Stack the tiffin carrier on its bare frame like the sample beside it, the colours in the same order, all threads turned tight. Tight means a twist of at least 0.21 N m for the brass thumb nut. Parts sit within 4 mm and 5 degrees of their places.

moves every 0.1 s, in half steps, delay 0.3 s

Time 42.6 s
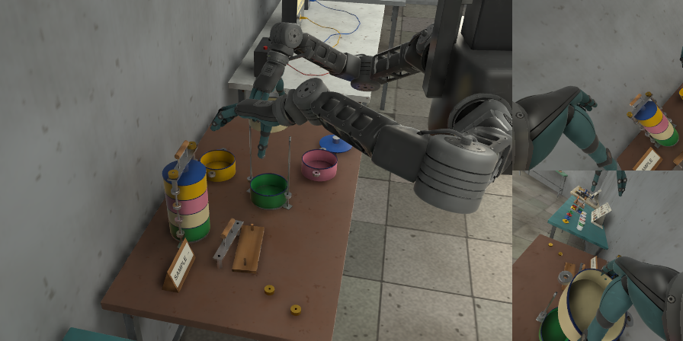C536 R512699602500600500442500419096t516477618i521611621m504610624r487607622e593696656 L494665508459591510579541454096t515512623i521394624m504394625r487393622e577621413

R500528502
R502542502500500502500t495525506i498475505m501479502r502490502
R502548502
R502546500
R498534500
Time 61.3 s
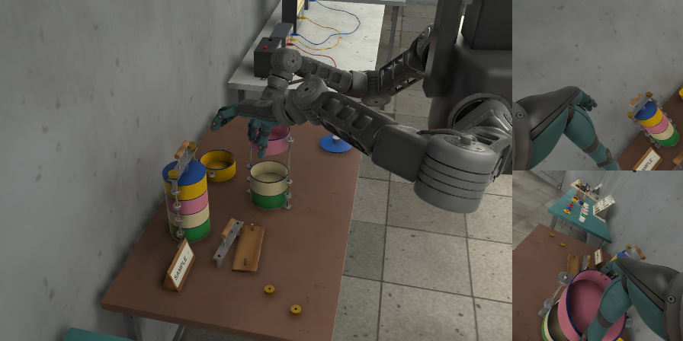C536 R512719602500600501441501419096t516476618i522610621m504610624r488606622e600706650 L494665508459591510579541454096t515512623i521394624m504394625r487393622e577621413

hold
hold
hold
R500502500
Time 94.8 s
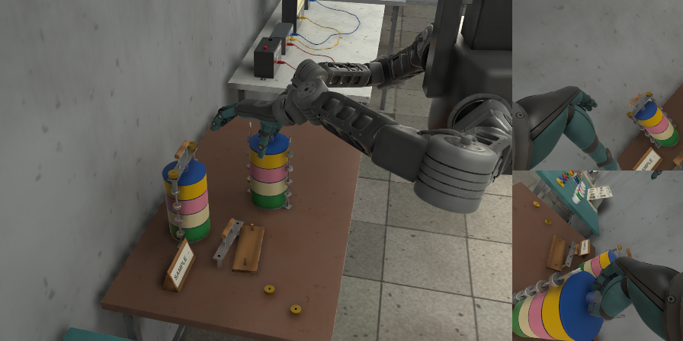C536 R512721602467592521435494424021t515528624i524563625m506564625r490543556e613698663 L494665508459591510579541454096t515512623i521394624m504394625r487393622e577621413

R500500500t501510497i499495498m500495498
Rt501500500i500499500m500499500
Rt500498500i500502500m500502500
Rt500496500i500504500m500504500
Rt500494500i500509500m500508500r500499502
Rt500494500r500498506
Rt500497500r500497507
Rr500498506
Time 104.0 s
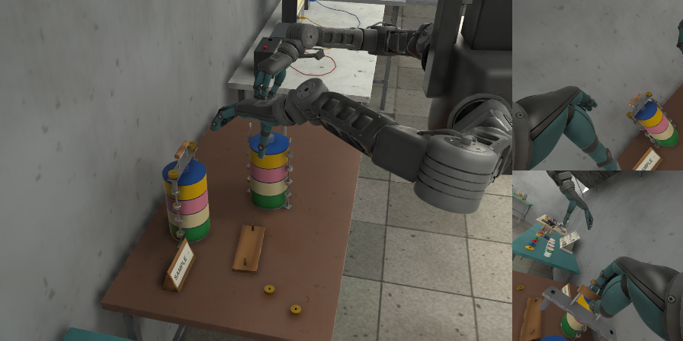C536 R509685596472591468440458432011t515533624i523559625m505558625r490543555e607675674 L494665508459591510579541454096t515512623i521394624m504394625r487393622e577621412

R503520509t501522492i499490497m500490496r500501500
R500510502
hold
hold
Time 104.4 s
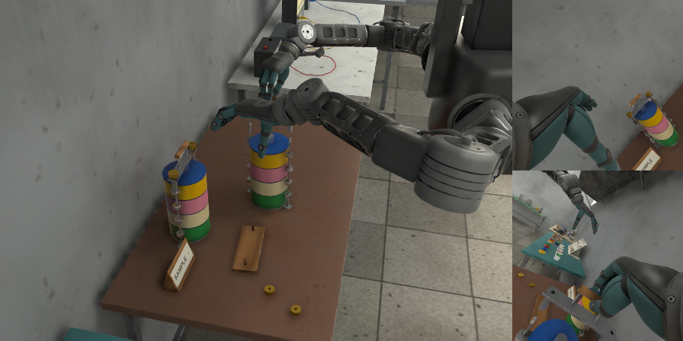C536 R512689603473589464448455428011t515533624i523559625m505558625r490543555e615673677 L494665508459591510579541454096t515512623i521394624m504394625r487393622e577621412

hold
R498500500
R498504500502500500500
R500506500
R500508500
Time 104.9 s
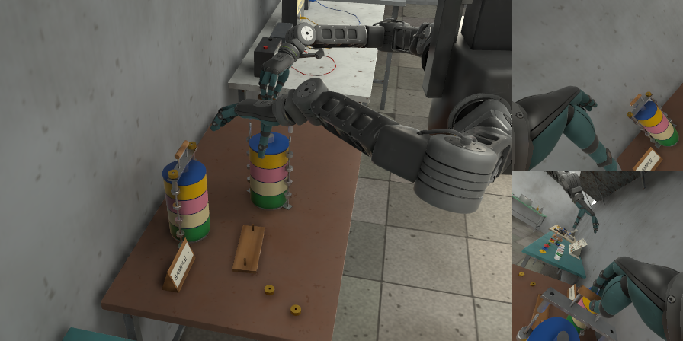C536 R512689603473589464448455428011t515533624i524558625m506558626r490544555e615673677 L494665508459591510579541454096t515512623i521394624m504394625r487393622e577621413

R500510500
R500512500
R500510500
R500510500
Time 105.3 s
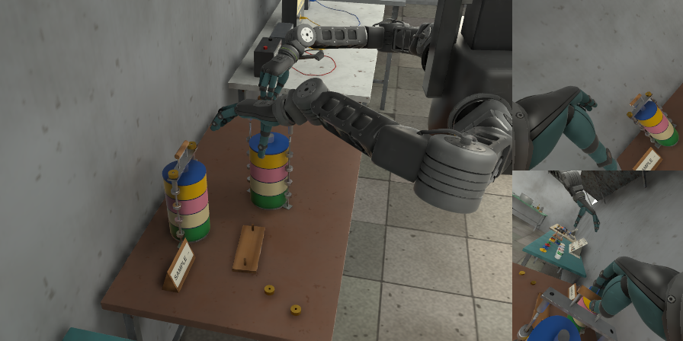C536 R512691603473590464448456427011t515533624i524558625m506558626r490544555e615673677 L494665508459591510579541454096t515512623i521394624m504394625r487393622e577621413

R500510502
R500510502
R500510500
R500510500
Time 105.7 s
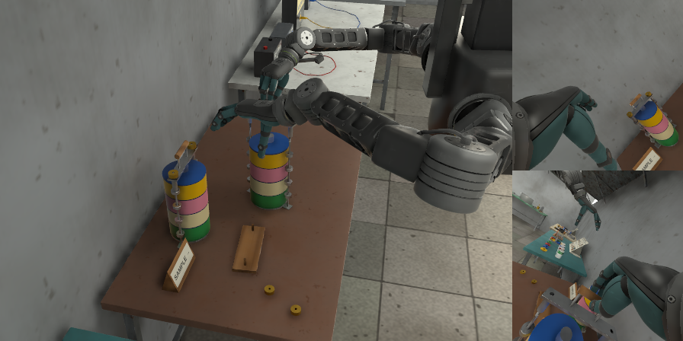C536 R512694603473590464448456427011t515533624i524558625m506558626r490544555e616674677 L494665508459591510579541454096t515512623i521394624m504394625r487393622e577621413

R500510500
R500510500
R500510500
R500510500
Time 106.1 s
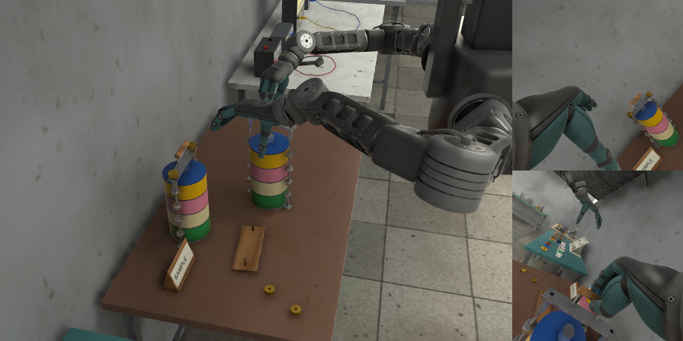C536 R512696603473590464448456427011t515533624i524558625m506558626r490544555e616675676 L494665508459591510579541454096t515512623i521394624m504394625r487393622e577621413

R500510500
R500498500
hold
hold
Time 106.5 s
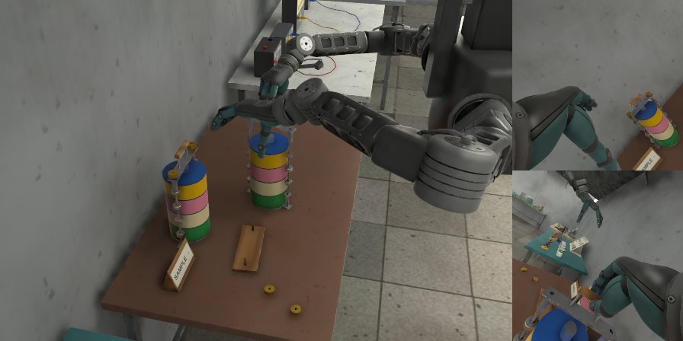C536 R512698603473590464448455427010t515533624i524558625m506558626r490544555e616676676 L494665508459591510579541454096t515512623i521394624m504394625r487393622e577621413

hold
hold
hold
R502494500
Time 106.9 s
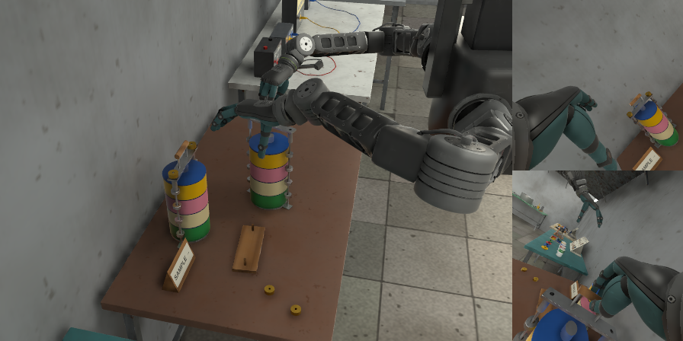C536 R512698603473590464448456427011t515533624i524558625m506558626r490544555e616676676 L494665508459591510579541454096t515512623i521394624m504394625r487393622e577621413

R502490500
R500490502
hold
hold
R500500500t503522492i498490496m500489495
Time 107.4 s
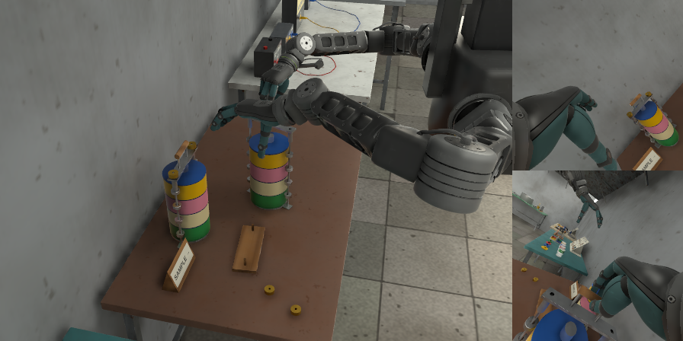C536 R512697603473590464448456427011t515533624i524558625m506558626r490544555e616675676 L494665508459591510579541454096t515512623i521394624m504394625r487393622e577621413

hold
hold
hold
R500500498
hold
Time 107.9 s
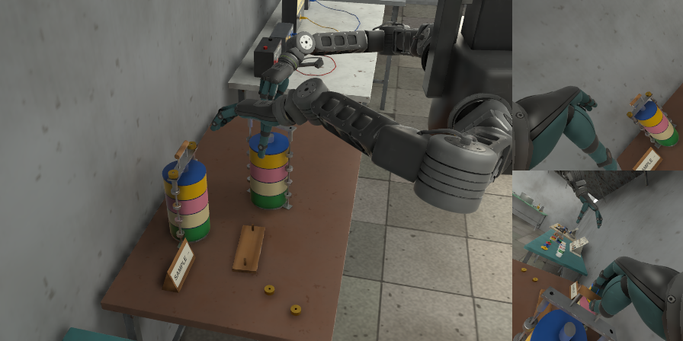C536 R512697603473590464448456427011t516533624i524558625m507558626r490544555e616675676 L494665508459591510579541454096t515512623i521394624m504394625r487393622e577621413

hold
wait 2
R500500502502502502500
R500504502
R500508500
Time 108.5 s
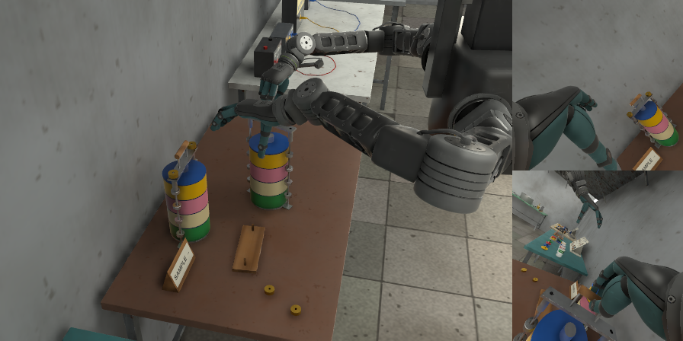C536 R512697603473590464448456427011t516533624i524558625m507558626r490544555e616675676 L494665508459591510579541454096t515512623i521394624m504394625r487393622e577621413

R500508500
R500510500
R500510502
R500512500
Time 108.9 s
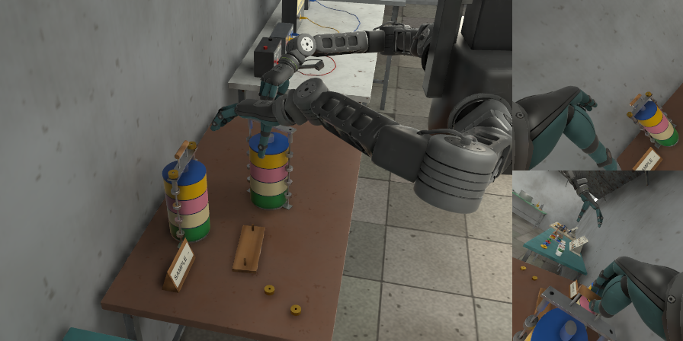C536 R512699603472590465448456427011t516533624i524558625m507558626r490544555e616675676 L494665508459591510579541454096t515512623i521394624m504394625r487393622e577621413

R500510500
R500510500
R500510500
R500510500
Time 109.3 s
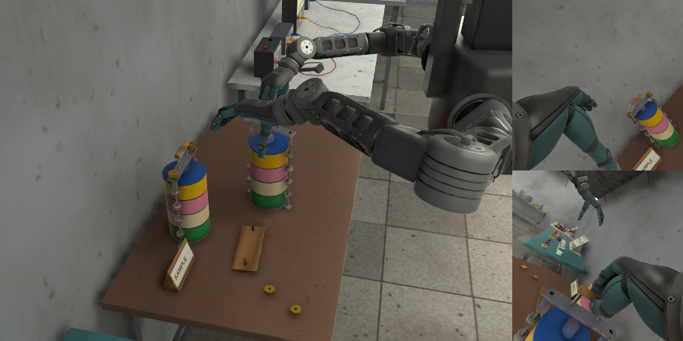C536 R512701603472590465448456427011t516533624i524558625m507558626r490544555e617676676 L494665508459591510579541454096t515512623i521394624m504394625r487393622e577621413

R500510500
R500510500
R500510500
R500510500
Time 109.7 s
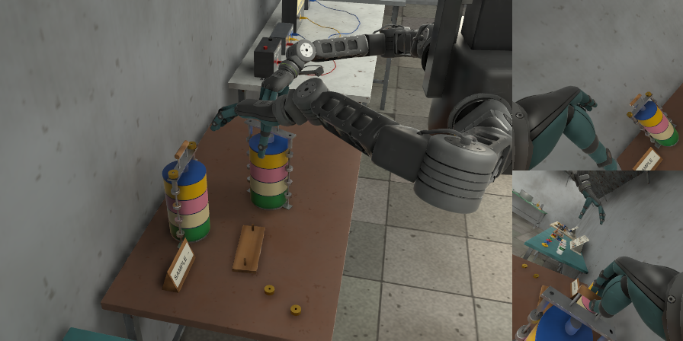C536 R512704603472590465448456427011t516533624i524558625m507558626r490544555e617677676 L494665508459591510579541454096t515512623i521394624m504394625r487393622e577621413

R500510500
R498508500
R498504500
R500502502
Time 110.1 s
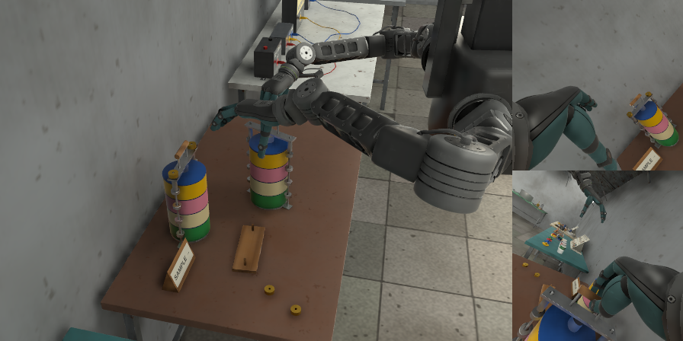C536 R512706603472590465448456427011t516533624i524558625m507558626r490544555e617678675 L494665508459591510579541454096t515512623i521394624m504394625r487393622e577621413

R500504502
hold
R500502500
hold
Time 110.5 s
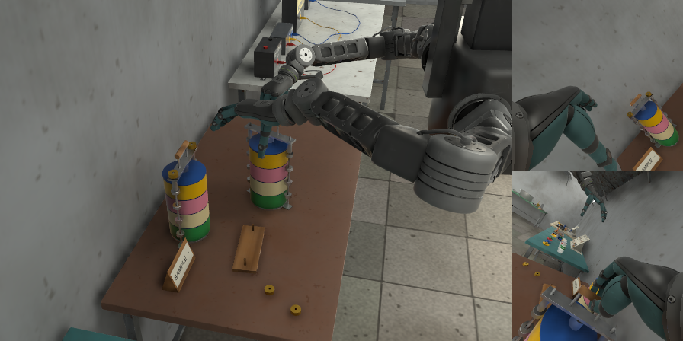C536 R512707603472590465448456427011t516533624i524558625m507558626r490544555e617679675 L494665508459591510579541454096t515512623i521394624m504394625r487393622e577621413

hold
R500500500t502517494i499493497m499492496
Rt501506498i499498499m500497499
Rt500499500i500501500m500501500
Rt500497500i500503500m500503500
Rt500495500i500505500m500505500
Rt500493500i500508500m500510499r500498504
Rt499496500i500506500m500507499r500497506
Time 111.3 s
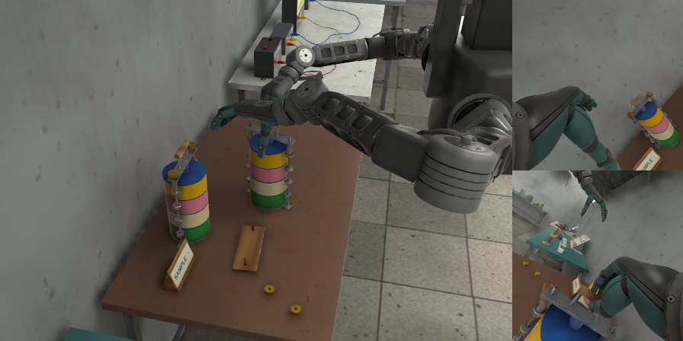C536 R512708603472590465448456427014t516531624i524560625m507560626r490544555e617679675 L494665508459591510579541454096t515512623i521394624m504394625r487393622e577621413

Rr500498507
Rm499500500r500499506
hold
Rr500500503
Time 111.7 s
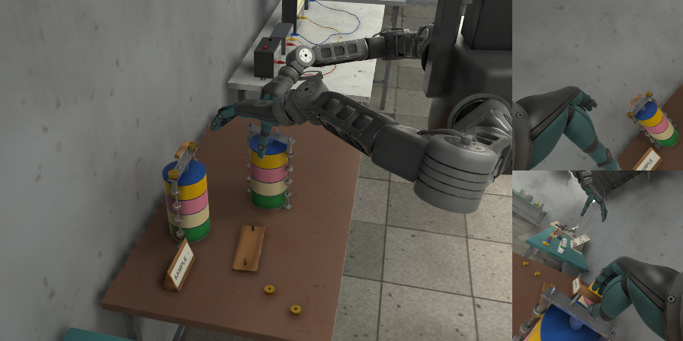C536 R512708603472590465448456427028t515525624i524567625m507568625r490541560e617679675 L494665508459591510579541454096t515512623i521394624m504394625r487393622e577621413

hold
Rr500500501
hold
hold
hold
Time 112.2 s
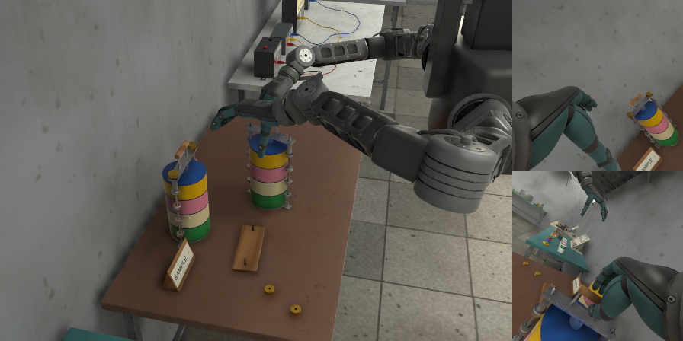C536 R512708603472590465448456427028t515525624i524568625m506568625r490540566e617679675 L494665508459591510579541454096t515512623i521394624m504394625r487393622e577621413

L502500502502500498500
L505502507507500495500
L506502513512500492500
L509504518516500491500
L512504522520500487500e494514499
L518504527523500482500e492520497
L519500532528498478500e492520497
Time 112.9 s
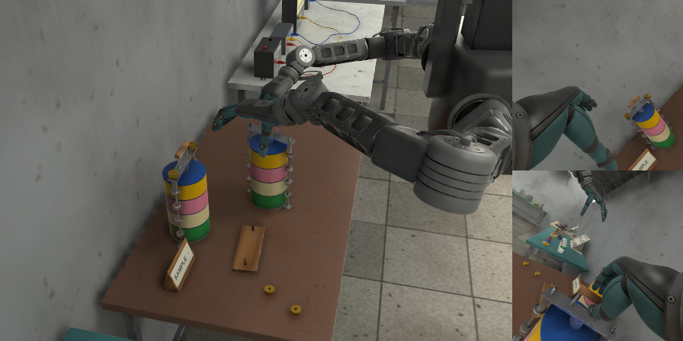C536 R512708603472590465448456427028t515525624i524568625m506568625r490540566e617679675 L495665510463591516580540456096t515512623i521394624m504394625r487393622e577622413

L520498536534498478500e492520499
L522496538539498474500e492524499
L524492539542498469500e492526499
L526486539545496465500e495528495
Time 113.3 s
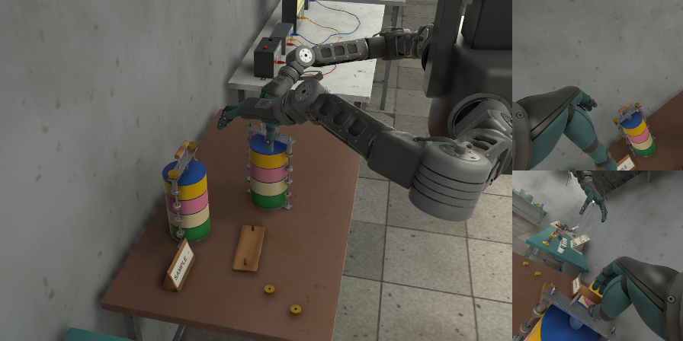C536 R512708603472590465448456427028t515525624i524568625m506568625r490540566e617679675 L498666516473592530585537463096t515512623i521394624m504394625r487393622e575625412

L526478539549496462500e495530495
L524472537554494459500e494534497
L520466534557494455500e497536493
L520460528557492451500e499538494
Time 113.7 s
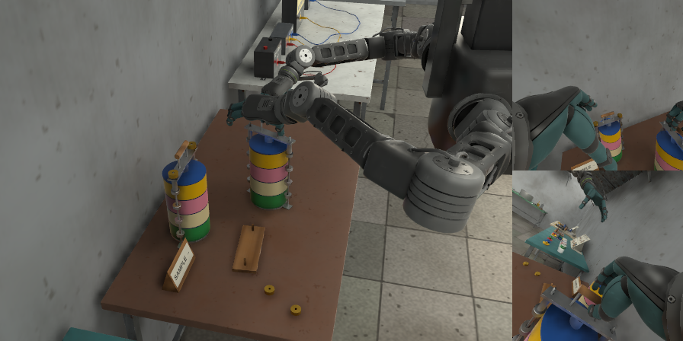C536 R512708603472590465448456427028t515525624i524568625m506568625r490540566e617679675 L505663527494580559594525476096t515512623i521394624m504394625r487393622e574632411

L515452521560492449500e501536494
L508444514564490446500e503540492
L500438502567490443500e508540489
L493436491567490441500e510540490
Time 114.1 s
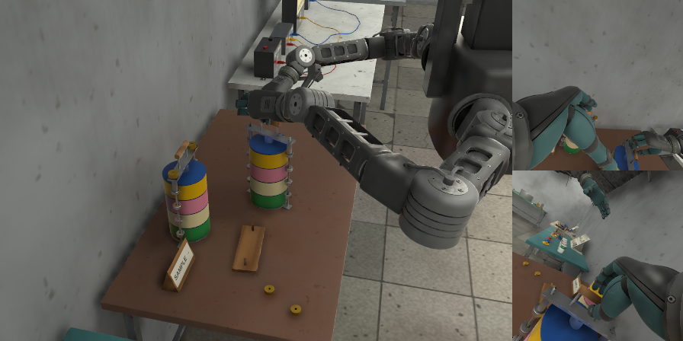C536 R512708603472590465448456427028t515525624i524568625m506568625r490540566e617679675 L510654534513548587599498486096t515512623i521394624m504394625r487393622e573639410

L485434479568490439500e510538490
L477436468570490437500e516542491
L467438454572490435500e518540489
L460444440574488434500e520538489
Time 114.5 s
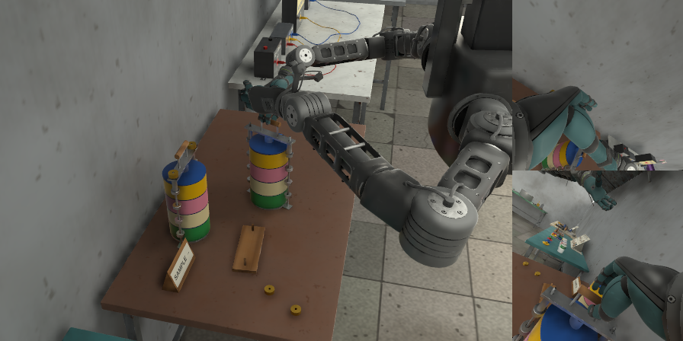C536 R512708603472590465448456427028t515525624i524568625m506568625r490540566e617679675 L510641535516502599594468486096t515512623i521394624m504394625r487393622e574645409

L454452427574488434500e524536488
L450460414576490434500e526534488
L447466406578490436500
L447480397578490436500
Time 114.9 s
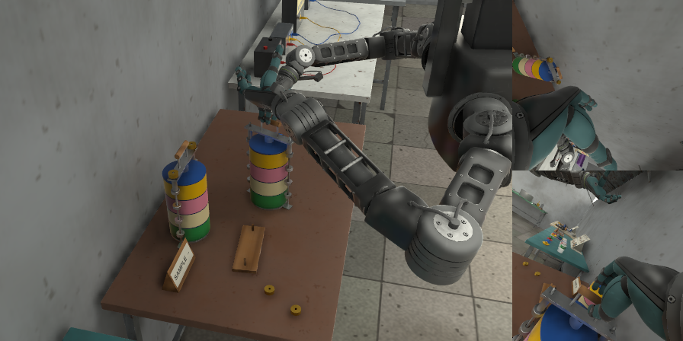C536 R512708603472590465448456427028t515525624i524568625m506568625r490540566e617679675 L502624523492443582569437464096t515512623i521394624m504394625r487393622e579656406

L449490394578490438500
L454502391579490441500
L460510390579490445500e534520490
L466518393578490447500e534516490
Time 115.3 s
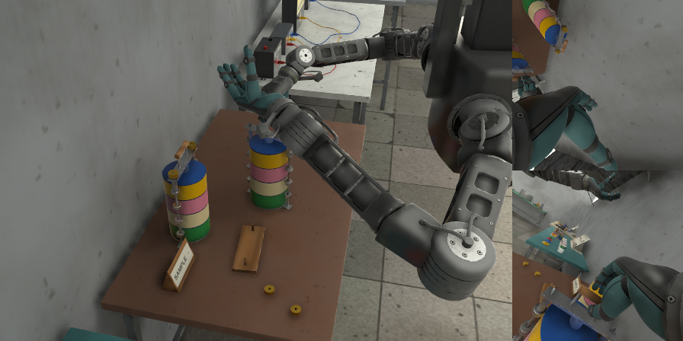C536 R512708603472590465448456427028t515525624i524568625m506568625r490540566e617679675 L491617504458422546545438435096t515512623i521394624m504394625r487393622e584660404

L473526398578490451500e534510490
L480532403575490452500e534506490
L487536410573490456500
L492538419572488458500
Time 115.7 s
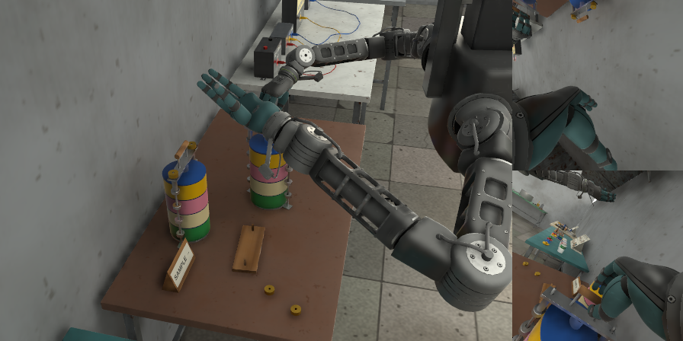C536 R512707603472590465448456427028t515525624i524568625m506568625r490540566e617679675 L480619479424434498529468410096t515512623i521394624m504394625r487393622e591663402

L498542429570486461500e528492491
L503544436567486463500e526494492
L507546446565488465500e526494492
L510544455561488466500
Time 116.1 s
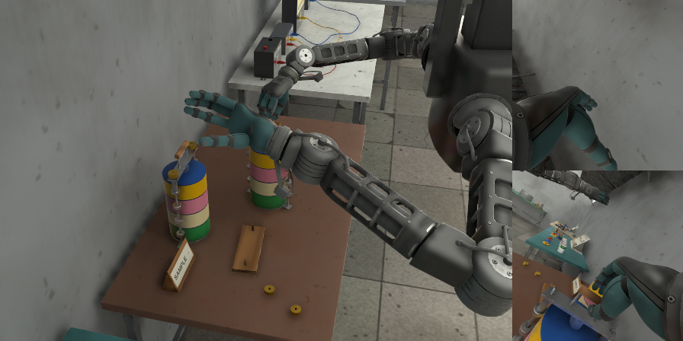C536 R512708603472590465448456427028t515525624i524568625m506568625r490540566e617679675 L476629456409479463534515407096t515512623i521394624m504394625r487393622e600662399

L512544464558486468500
L515542472554486469500e513486496
L518542481551486472500e515480495
L519538485547486474500e515478495
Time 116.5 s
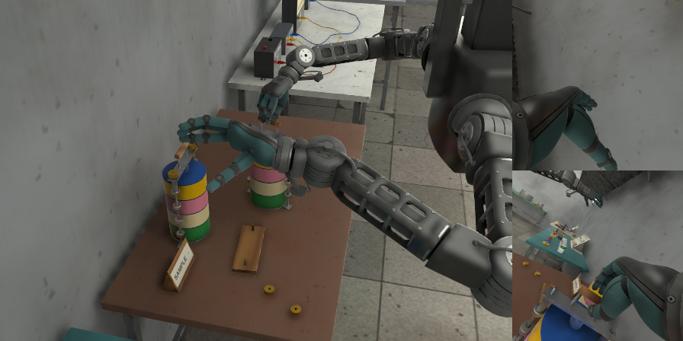C536 R512708603472590465448456427028t515525624i524568625m506568625r490540566e617679675 L478641445413522455550543425096t515512623i521394624m504394625r487393622e604660397

L520536491545486473500e509482497
L521534496543486475500e509484497
L520532499539486476500e507484497
L520530503534486478500e505484497
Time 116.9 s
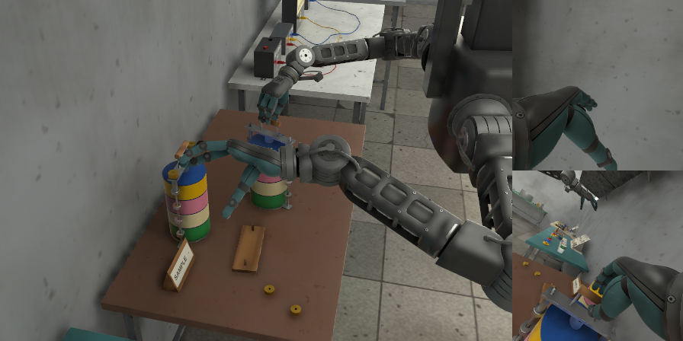C536 R512707603472590465448456427028t515525624i524568625m506568625r490540566e617679675 L482651441426555462567555450096t515512623i521394624m504394625r487393622e607657397

L519526507530488479500e498486500
L519522507527488482500e502486498
L517520507525490484500
L517518509521490485500
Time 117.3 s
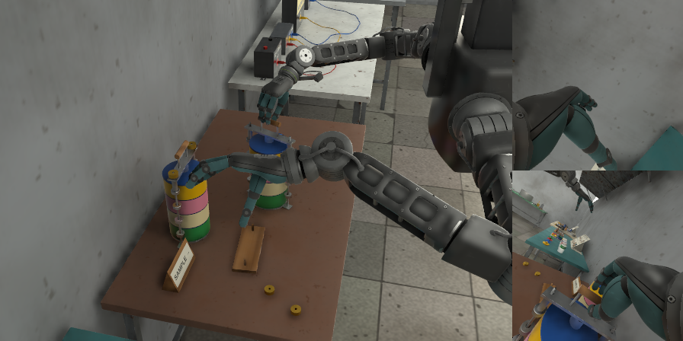C536 R512708603472590465448456427028t515525624i524568625m506568625r490540566e617679675 L486658442439574472579554470096t515512623i521394624m504394625r487393622e608654396

L515514509519492487500
L513512508516494489500
L509510506512494490500
L507508505510496492500
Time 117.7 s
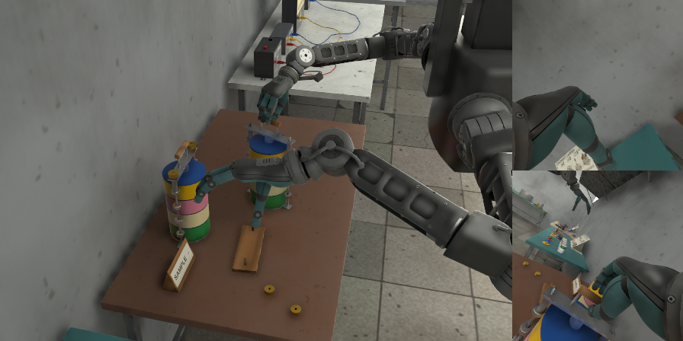C536 R512708603472590465448456427028t515525624i524568625m506568625r490540566e617678675 L491663444452586483588547488096t515512623i521394624m504394625r487393622e608652396

L506504503505498495500e500490498
L504504501503498496500
hold
hold
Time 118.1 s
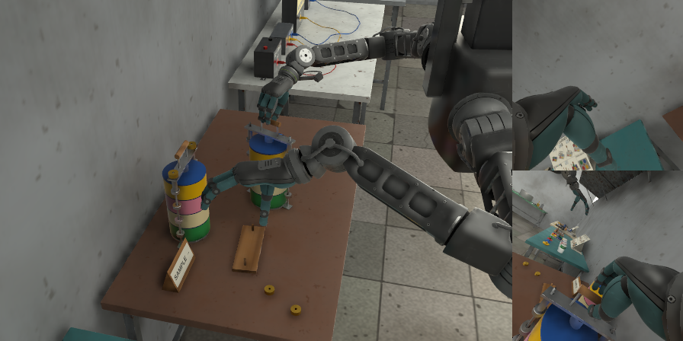C536 R512708603472590465448456427028t515525624i524568625m506568625r490540566e617679675 L493665445458590490591541495096t515512623i521394624m504394625r487393622e608651396

hold
Lr500502500
Li501500500m501500500r500520501
Li502500500r501552487
Li502500500m502500500r502562457
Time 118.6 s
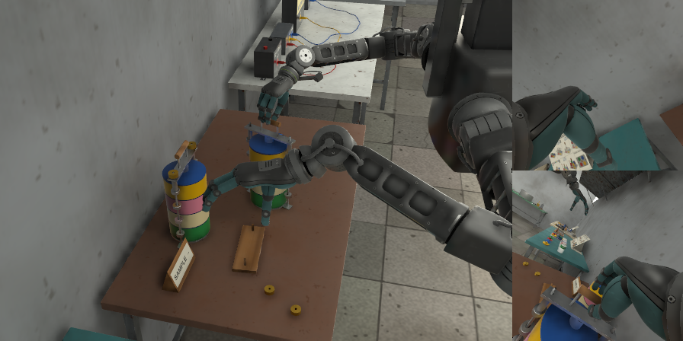C536 R512708603472590465448456427028t515525624i524568625m506568625r490540566e617679675 L494666445459591490591540496096t515512623i521394624m504394625r487393622e608650396

Lr502541447
hold
Lr501502487
Lr500500495
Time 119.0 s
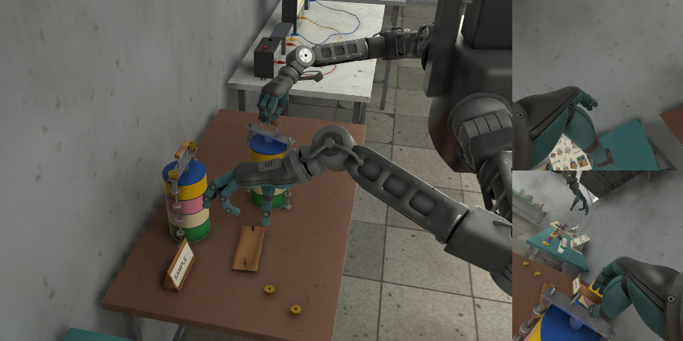C536 R512708603472590465448456427028t515525624i524568625m506568625r490540566e617679675 L494666445459591490591540496096t515512623i523394624m506394625r489459583e608650396

R500498500t500494500i500507500m500507500 Lt500495501i500507501m500505500
R500490500 Li500508501
R500478500 Lt500494501i501507501m500505500
R500456498 Lt500493500i501505500m500505500
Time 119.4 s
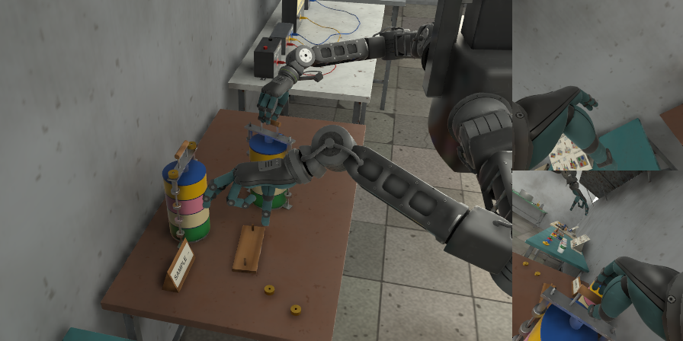C536 R512708603472590465448456427028t515525624i524568625m506568625r490540566e617679675 L494666445459591490591540496096t515512623i523395624m506394625r490460568e608650396

R501440492502500500500 Lt500494500i500505500m500505500
R504440474506502501500 Lt500495500i500504500m500505500
R507454450512504502500 Lt500494500i500504500m500505500
R512478421518504503500 Lt500494500i500505500m500505500
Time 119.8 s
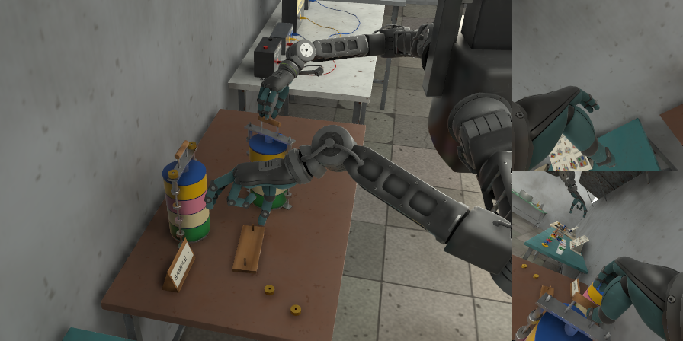C536 R512699602472590466448456427040t515520624i524575625m506575625r490540566e616676676 L494666445459591490591540496083t515502624i524406626m506402625r490460566e608650396

R515502399520506503500 Lt500494500m500505500
R515528389516506501500 Lt500495500i500504500m500505500
R513550389513506496500 Lt500495500i500505500m500505500
R513564393510504492500 Lt500495500m500505500
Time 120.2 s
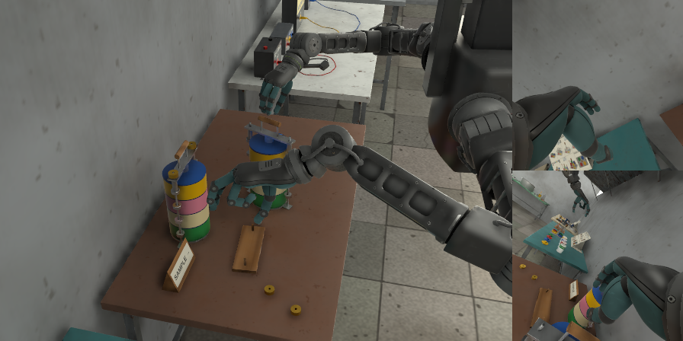C536 R514694588470593478446464424040t515519624i524575625m506575625r490540566e608677674 L494666446459591489591540496071t515495624i524411625m506408625r490460566e608650396

R512570395506504491500 Lt500495500i500505500m500505500
R514572397504504490500 Lt500495500i500505500m500505500
R514574397506504491500 Lt500496500i500505500m500505500
R512572397506504491500 Lt500496500i500505500m500505500
